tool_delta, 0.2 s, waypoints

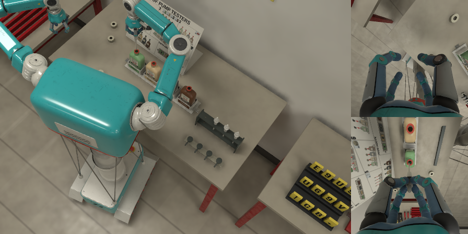R -129 1485 1139, -1 100 0, -99 -1 -12, 10, tips 0 -11 122, 11 0 123, 0 12 123, -12 0 123. L -497 1517 1182, -1 100 -1, 60 1 80, 50, tips 0 31 123, 32 0 123, 0 -32 123, -31 0 123. Base. Camera 1796, 4 91 42, 100 -4 0

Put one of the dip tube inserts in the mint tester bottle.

R501500516500500500490t500509495i483500490m500484491r517500490 L500500500500500500501t500500500i500500500m500499500r499500500 B500500500
